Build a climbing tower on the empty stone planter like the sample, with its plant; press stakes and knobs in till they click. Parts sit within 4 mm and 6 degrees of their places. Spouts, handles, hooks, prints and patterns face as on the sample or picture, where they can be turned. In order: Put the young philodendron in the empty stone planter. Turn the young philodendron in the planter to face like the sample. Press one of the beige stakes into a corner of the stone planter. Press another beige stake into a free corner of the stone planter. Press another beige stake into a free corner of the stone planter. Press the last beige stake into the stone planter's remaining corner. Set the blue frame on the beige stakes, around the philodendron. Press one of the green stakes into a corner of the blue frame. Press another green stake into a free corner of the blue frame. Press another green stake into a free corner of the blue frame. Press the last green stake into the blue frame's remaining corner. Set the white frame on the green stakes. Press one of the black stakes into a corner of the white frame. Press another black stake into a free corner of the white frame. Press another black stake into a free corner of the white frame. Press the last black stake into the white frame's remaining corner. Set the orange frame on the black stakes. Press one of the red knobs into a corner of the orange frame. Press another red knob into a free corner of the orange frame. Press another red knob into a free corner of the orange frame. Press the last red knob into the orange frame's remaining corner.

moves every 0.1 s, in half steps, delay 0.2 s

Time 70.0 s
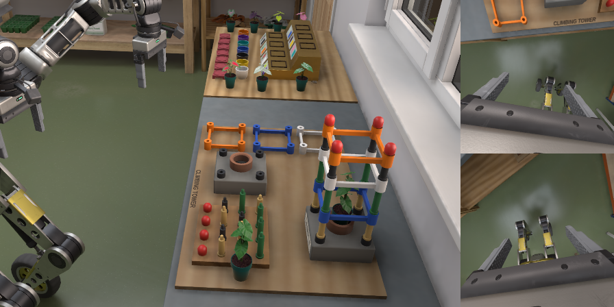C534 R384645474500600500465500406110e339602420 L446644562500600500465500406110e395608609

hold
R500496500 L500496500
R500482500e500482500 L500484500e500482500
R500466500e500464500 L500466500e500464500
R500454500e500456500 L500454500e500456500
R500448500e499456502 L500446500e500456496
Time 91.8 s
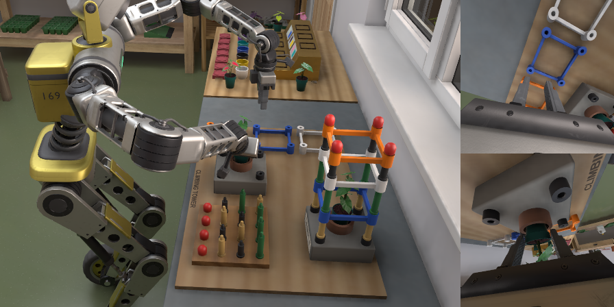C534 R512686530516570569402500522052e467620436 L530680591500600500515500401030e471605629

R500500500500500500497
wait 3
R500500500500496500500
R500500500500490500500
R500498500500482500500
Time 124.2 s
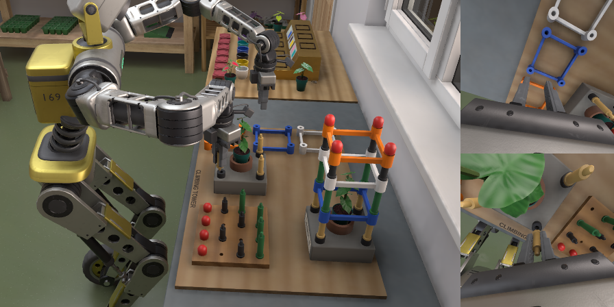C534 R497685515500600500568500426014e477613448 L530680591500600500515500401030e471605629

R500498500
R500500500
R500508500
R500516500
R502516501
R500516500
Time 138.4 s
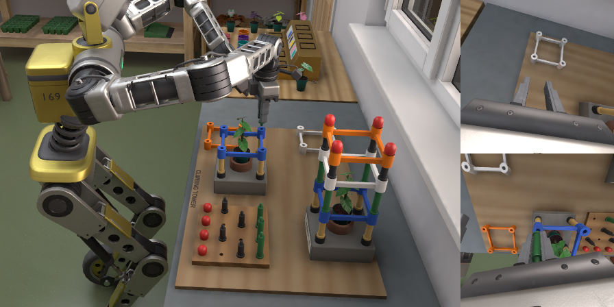C534 R526665543500600501521501402014e490606480 L535677592567574498496500400030e461603646

R502518496
R502520496
R501518498
R500520500
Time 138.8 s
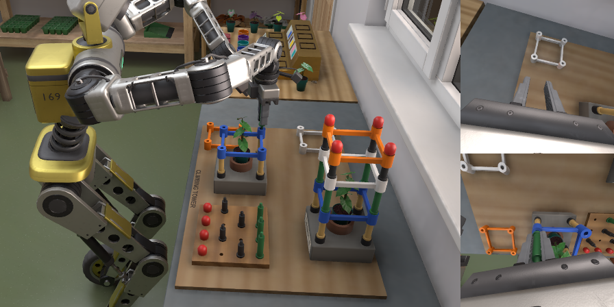C534 R527668542500600501521501402014e491606480 L535677592567574498496500400030e461603646

R500524500
R500528500
R499536497 L500502500
R499538497
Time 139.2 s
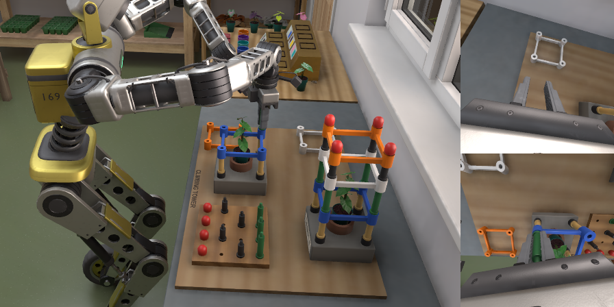C534 R527670542501600501521501402014e491608479 L534677592567574498496500400030e461603646

hold
hold
R501520498e500500500
R501506498500500500500
R501502498
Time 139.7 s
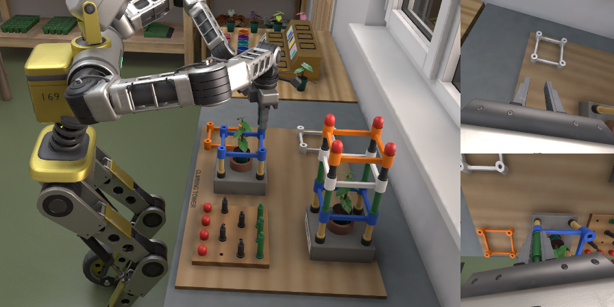C534 R526670542501600500521500402014e491608480 L534677592567574498496500400030e461603646

R501502498500500500516
hold
R501500498
hold
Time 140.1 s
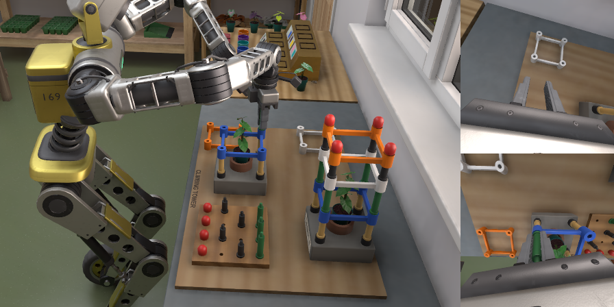C534 R526670542500600500521500402016e491607480 L535677592567574498496500400030e461603646

R499494502
R499478502
R500456500
R500430500
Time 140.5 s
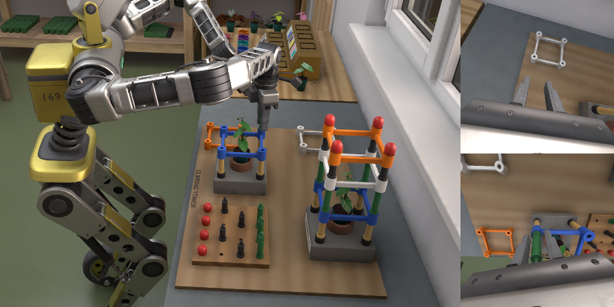C534 R527670542500600500521500402030e491607479 L535677592567574498496500400030e461603646

R501414498
R500426487
R498452468
R498484438
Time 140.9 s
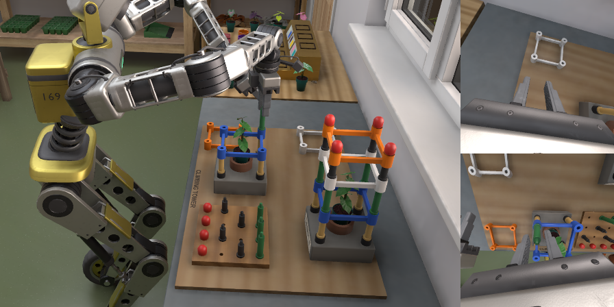C534 R527656542501600500521500402030e489601480 L535677592567574498496500400030e461603646

R495510412e477504426
R495528399e473512417
R495538399500498500500e472522418
R497544400e470530422
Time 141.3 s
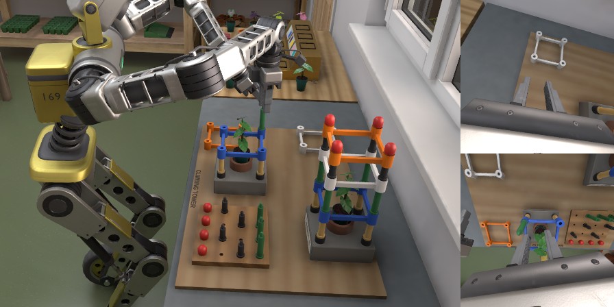C534 R526651529501600500521500402030e485600469 L535677592567574497496500400030e461603646

R494546401e466532426
R494548401e464530435
R495550403e461530440
R496554406497500501500
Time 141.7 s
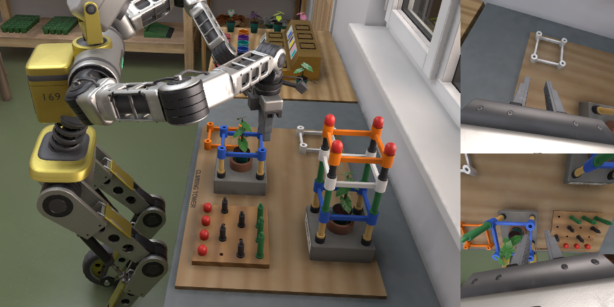C534 R525660507501600501522500402030e478606452 L535677592567574497496500400030e461603646

R497558409
R497564413
R495570421
R499580445500500500500
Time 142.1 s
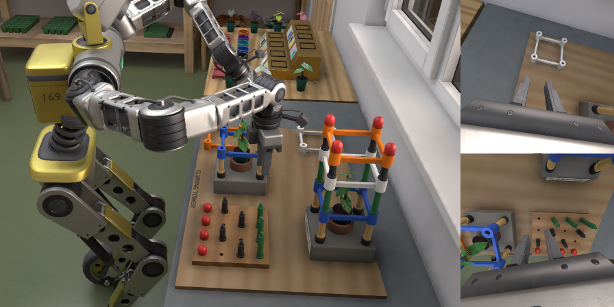C534 R524672486500600500522500402030e469613439 L535677592567574497496500400030e461603646

R500586473
R500584491e509518505
R499576497
R500556500
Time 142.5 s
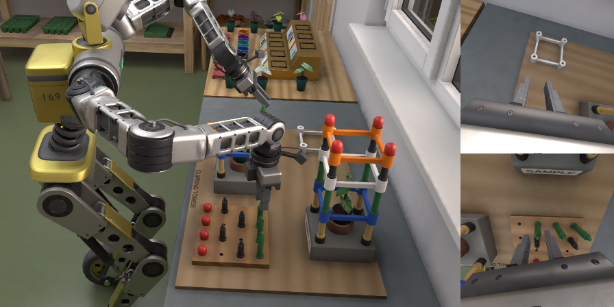C534 R523689474500600500522500402030e465620434 L535677592567574498496500400030e461603646

R500540500
R500520500
hold
hold
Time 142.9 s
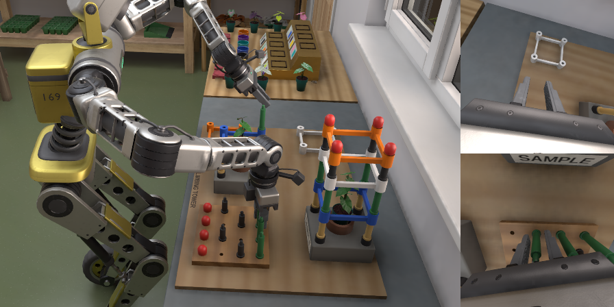C534 R523702474500600500522500402030e467623436 L535677592567574498496500400030e461603646

hold
R501500503
R500500504500500500470
hold
hold
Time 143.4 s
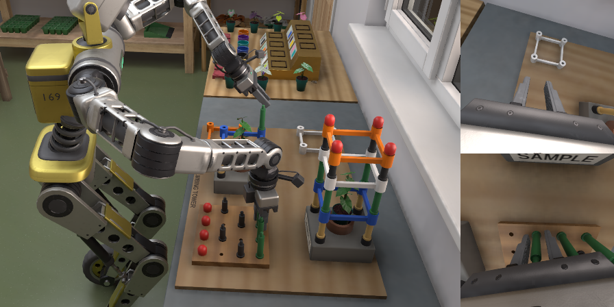C534 R523703474500600500522500402030e467624436 L535677592567574498496500400030e461603646

hold
hold
hold
hold
hold
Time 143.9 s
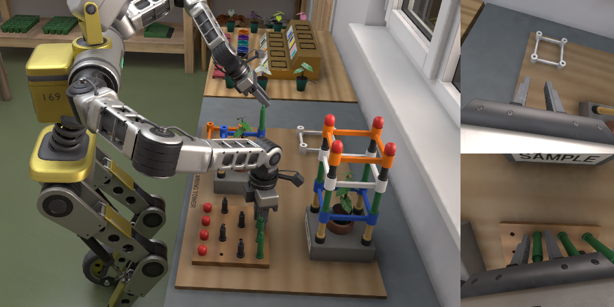C534 R523703474500600500522500402019e467623436 L535677592567574498496500400030e461603646

R500496500
R500480500
R498462504
R493444514
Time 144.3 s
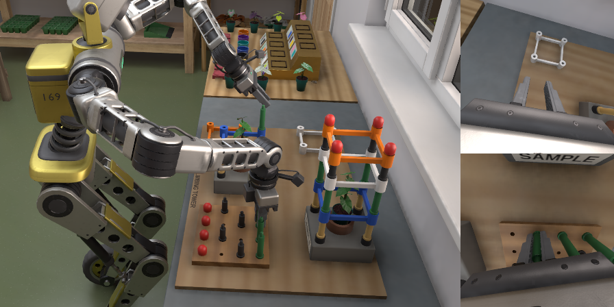C534 R523702474500600500522500402014e467623436 L535677592567574498496500400030e461603646

R488430528
R480424548
R470426563
R464432571e511466514
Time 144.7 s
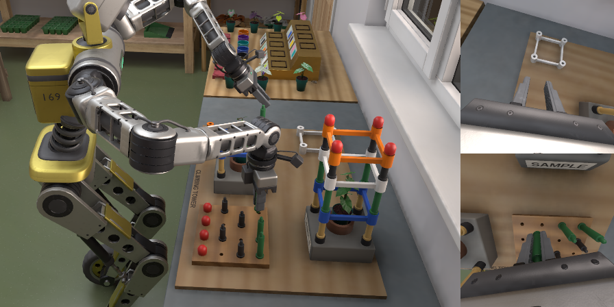C534 R521689479501600500522500402014e466620435 L535677592567574498496500400030e461603646

R459440576
R456446578
R454450582
R455454585
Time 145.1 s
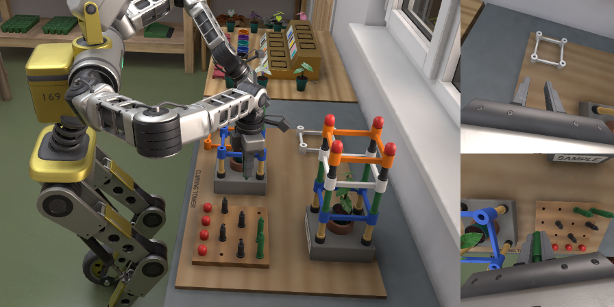C534 R513675495501600499522499402014e468614438 L535677592567574498496500400030e461603646

R457456586e530462547
R460458587e531458554
R465462592e535462565
R475470597e538468575
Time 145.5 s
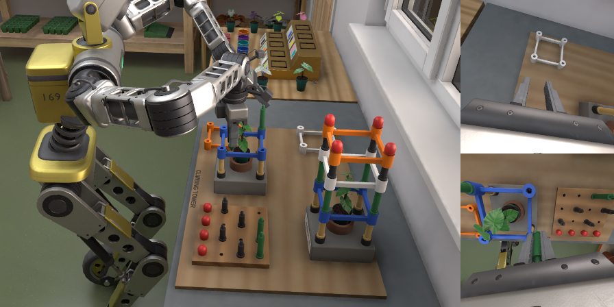C534 R503665513501600499522499402014e474607446 L535677592567574498496500400030e461603646

R485480600e538474584
R493498593502500501500e535486581
R500518579e529498571
R502532548502500501500
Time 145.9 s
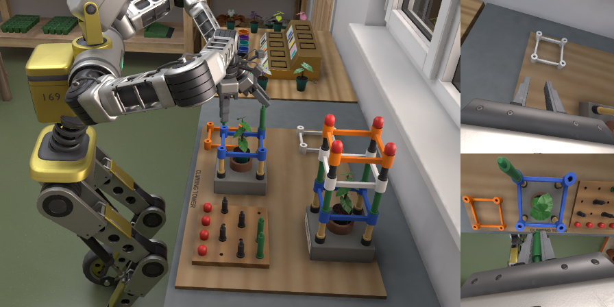C534 R499659535500600499522499402014e482599462 L535677592567574498496500400030e461603646

R503534521
R503520504
hold
hold
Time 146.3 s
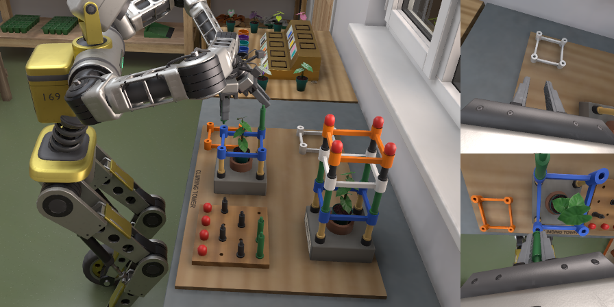C534 R499665544500600500522500402014e487600473 L535677592567574498496500400030e461603646

R500500500
R500502500
R499508497
R500516496
R499518497
R500518500
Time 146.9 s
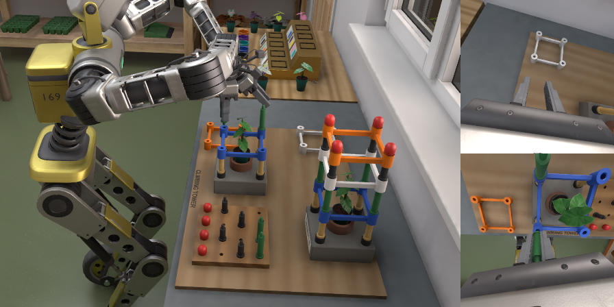C534 R499666543500600500522500402014e487601473 L535677592567574498496500400030e461603646

R500522500
R500526500
R498528499
R499536497
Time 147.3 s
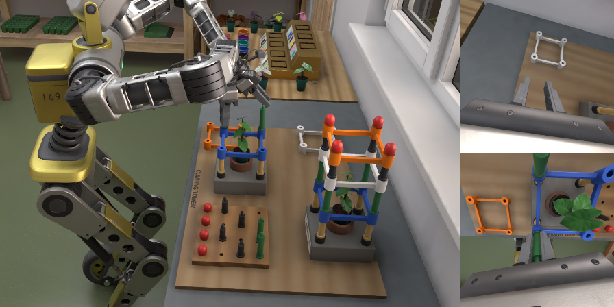C534 R499670543500600500522500402014e488603473 L535677592567574498496500400030e461603646

R499536497
hold
R499536497
hold
R499534497
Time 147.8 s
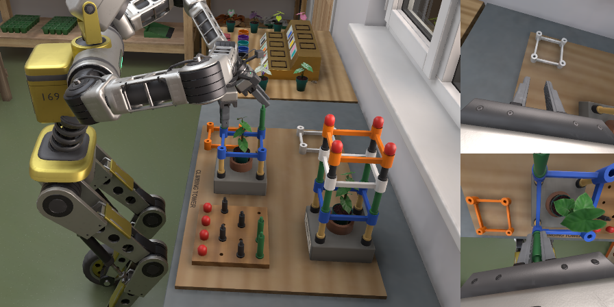C534 R499670543501600500522500402014e488603473 L534677592567574498496500400030e461603646

R498520499499500502500
R500506500500500500500
R500502500
R500502500500500500516
R500500500
hold
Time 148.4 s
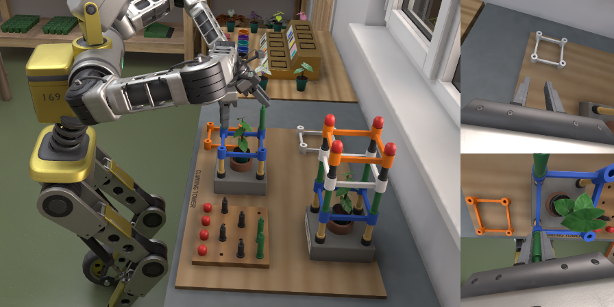C534 R499670543501600500522500402014e488603473 L535677592567574498496500400030e461603646

hold
hold
hold
hold
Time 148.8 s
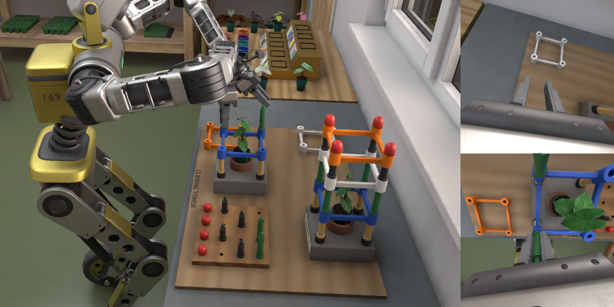C534 R499670543501600500522500402022e488603473 L535677592567574498496500400030e461603646

hold
R500496500
R500480500e494484499
R500458500
R500432500
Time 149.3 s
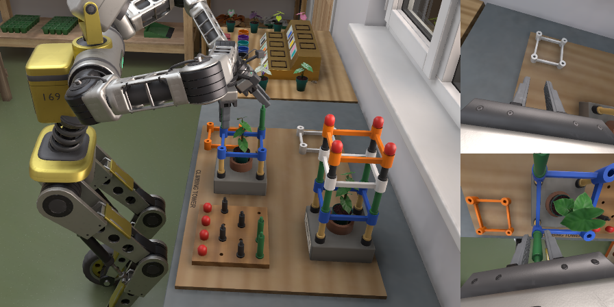C534 R499670543501600500522500402030e488603473 L535677592567574498496500400030e461603646

R503414495
R506412479
R512422459500502500500
R520450434500504500500e473488448
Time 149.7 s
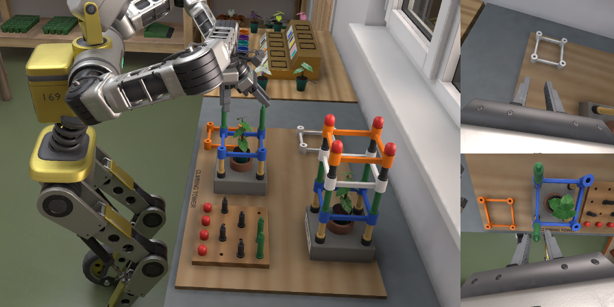C534 R499654542501600500522500402030e485597472 L535677592567574498496500400030e461603646

R526480414500504500500e469504433
R526508405499504502500e472522427
R526524404499504502500e473534430
R527534406500504500500e470534435
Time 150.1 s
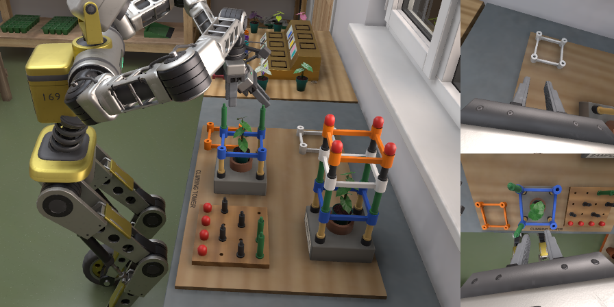C534 R504645527501600501519500402030e479595461 L535677592567574497496500400030e461603646

R526538408498504499500
R526538408498504499500
R526536408500504500500
R527536406500506500500
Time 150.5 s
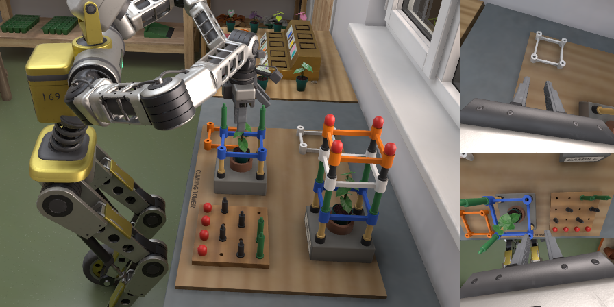C534 R509652506501600500516500401030e472602446 L535677592567574497496500400030e461603646

R526538408
R526540410497504501500e467524468
R526544412497504501500
R526552417500504500500
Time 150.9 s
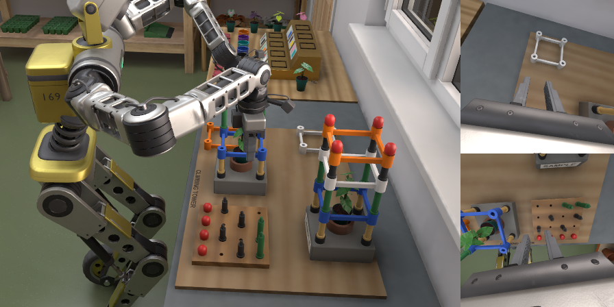C534 R515661486500600501513501401030e465611436 L535677592567574497496500400030e461603646

R524562422500504500500
R518574433498504499500
R515584449
R510592467
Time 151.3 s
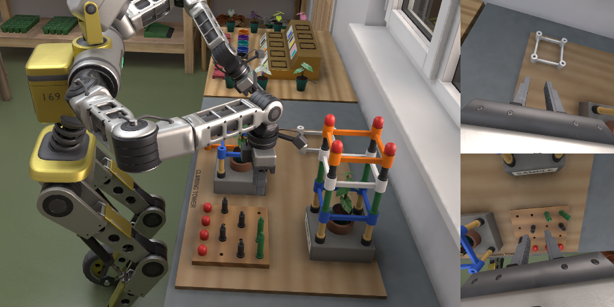C534 R520673468499600500510500400030e459617431 L535677592567574497496500400030e461603646

R505596480500502500500
R503584490e509514505
R501566498e509510505
R501548503e507510504
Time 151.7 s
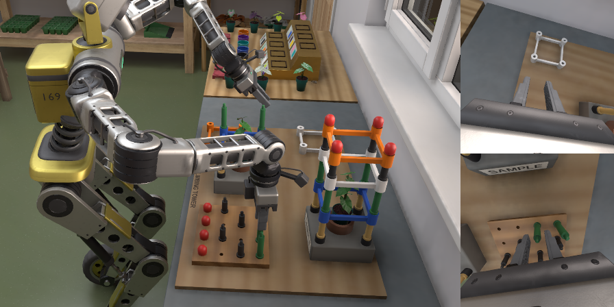C534 R522693461499600500508500400030e459622430 L535677592567574498496500400030e461603646

R500536500e506504505
R500518500e504504502
Re498502499
hold
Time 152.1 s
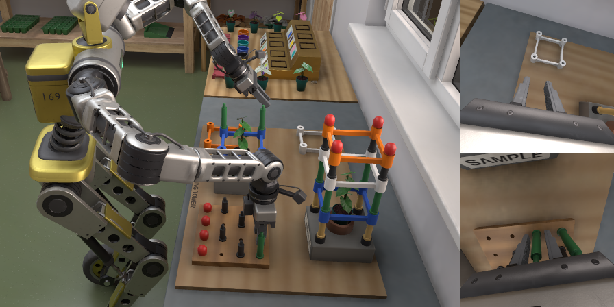C534 R522703461500600500508500400030e461624431 L535678592567574498496500400030e461603646

hold
R500500500500500500470
R500500500
hold
